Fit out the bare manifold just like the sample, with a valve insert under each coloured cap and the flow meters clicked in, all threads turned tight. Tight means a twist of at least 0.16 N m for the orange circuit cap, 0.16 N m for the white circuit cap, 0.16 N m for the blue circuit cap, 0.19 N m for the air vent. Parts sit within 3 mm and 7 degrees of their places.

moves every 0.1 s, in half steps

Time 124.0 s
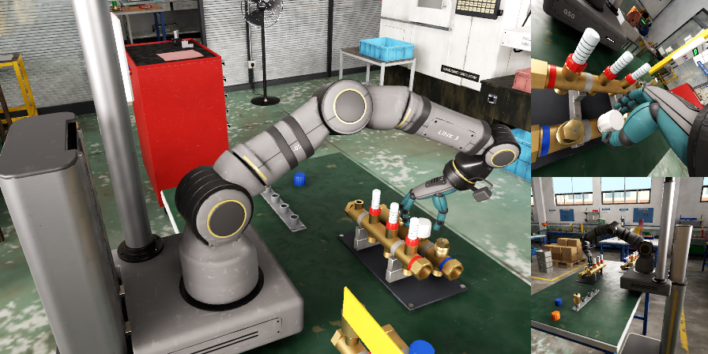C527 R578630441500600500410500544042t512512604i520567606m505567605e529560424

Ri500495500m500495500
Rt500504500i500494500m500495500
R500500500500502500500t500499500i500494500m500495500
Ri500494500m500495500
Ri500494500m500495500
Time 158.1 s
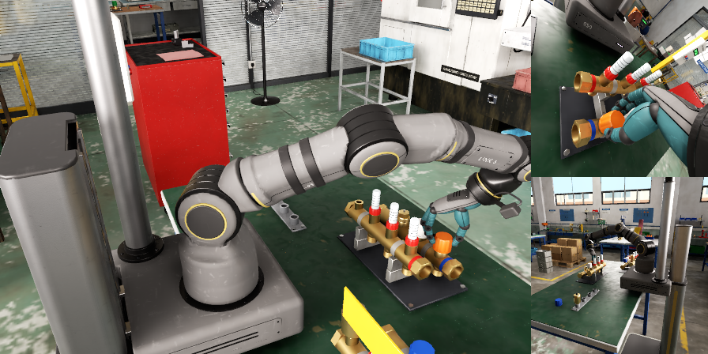C527 R583630426500600500416501554027t513517604i521556605m505558605e535562394

R503498501500646500500
R502498499500648500500
R502498499500648500500
R501498497500646500500
R501500497502646499500
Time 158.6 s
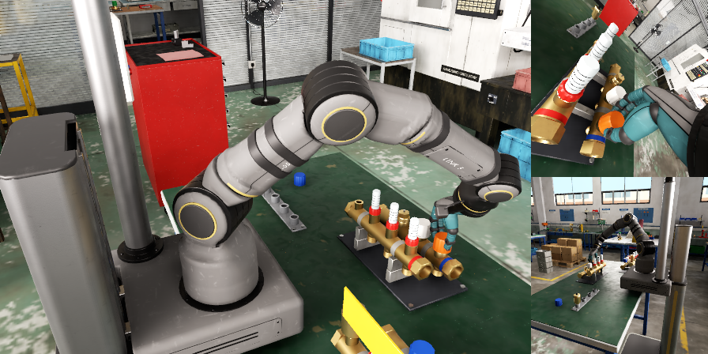C527 R584630427500600499504501600027t513517605i521556606m505557605e520543385

R501500497500646500500
R500500496500642500500
R500500496500618500500
R500500494499590498500
R500500496499570498500
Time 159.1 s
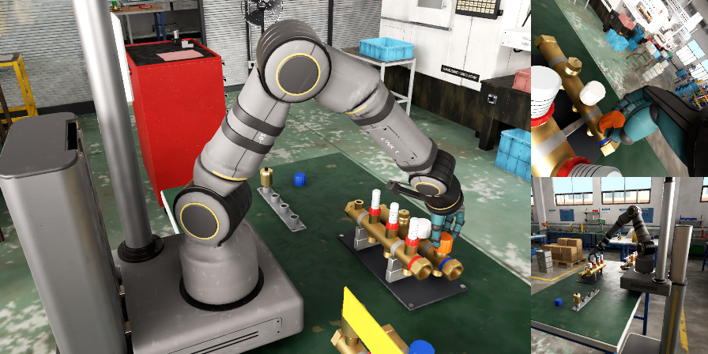C527 R584630426499600500583501556027t512518604i521557606m505558606e507532394

R499500496500560500500
R499502496500556500500m500487495
R499502498498554501500
R499502498498554501500
R497500499498552501500e472508602
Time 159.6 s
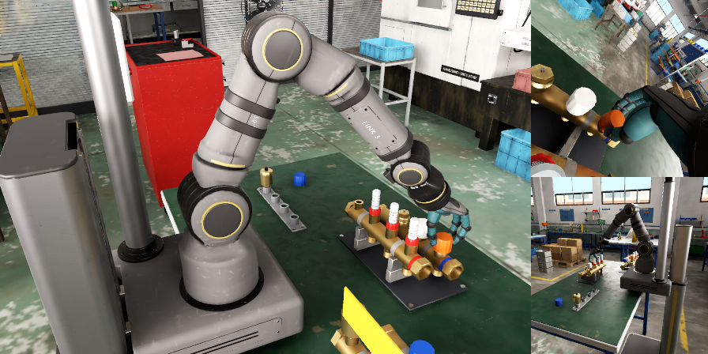C527 R584630426499600501598501517027t513519604i521557606m506559605e502530410

R499500498498552501500
R499500496498550501500
R499502496496562501500e465542617
R499502496494590502500
R499500496494618502500
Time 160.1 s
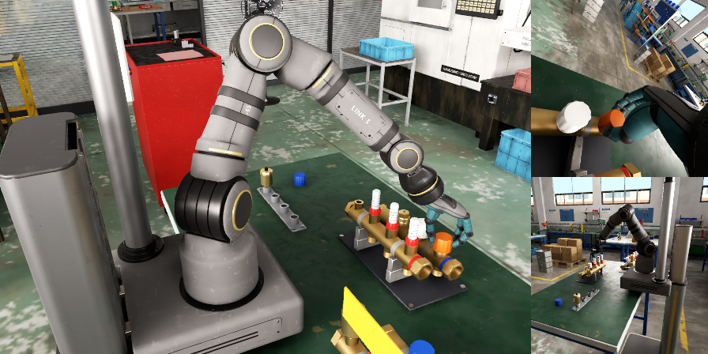C527 R584630426498600503596502474027t514518605i521557606m506558605e496536432

R497498499494636500500e474640659
R498498501495642498500
R498498501496646500500
R498498501496646500500
R497500499496646501500
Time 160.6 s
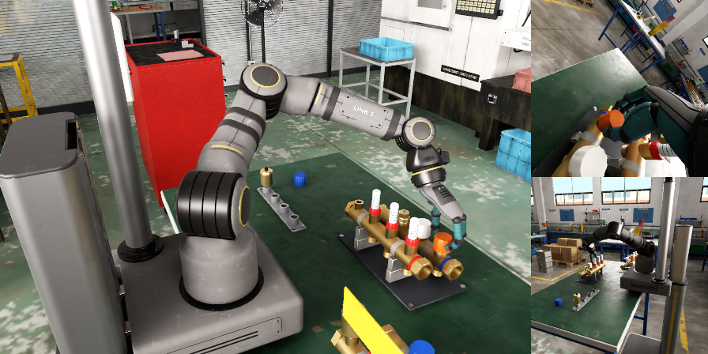C527 R584630426500600502529502404027t514518605i521557606m506558605e498563455

R497500499496638501500
R496500500497622503500
R497500499499594503500
R497498499499558503500
hold
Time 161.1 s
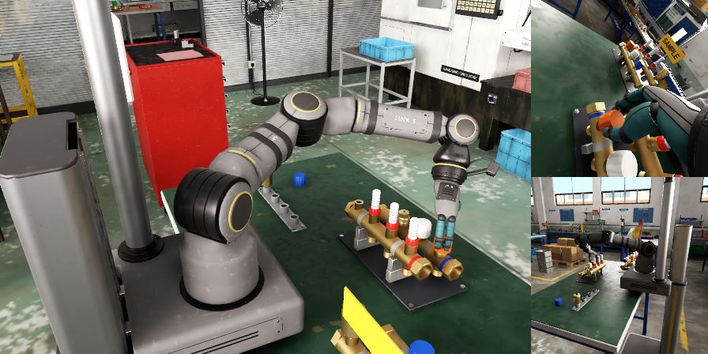C527 R584630426501600500451500413027t514518605i521557606m506558605e516573449

hold
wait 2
Rt501515497i498491498m499493498
Rt500503500i500499500m500499500
Rt500499500i500501500m500501500
R498500501500494500500t500499500i500502500m500502500
